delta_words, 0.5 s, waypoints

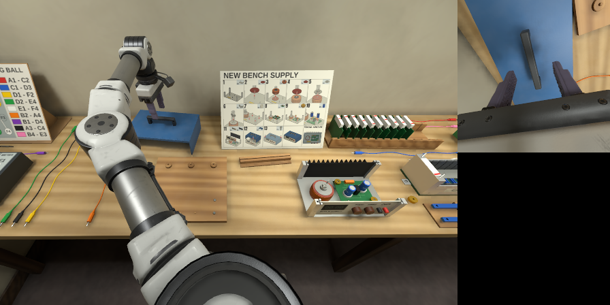R -270 460 629, 0 100 0, -12 0 -99, 60. Base. Head 0 48. Camera 610, 0 74 67, 100 0 0

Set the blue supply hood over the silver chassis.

R down 5 away 2 tipaway 0 B500500500
